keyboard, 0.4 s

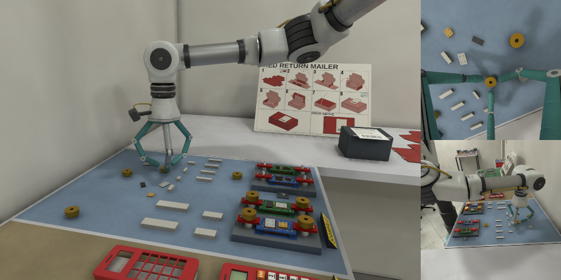R -111 306 668, 0 100 -1, -27 1 96, 34, tips 0 -24 168, 20 12 167, -20 12 167. Base. Camera 298, 0 30 95, 100 -2 0

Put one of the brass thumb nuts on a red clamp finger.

> f7
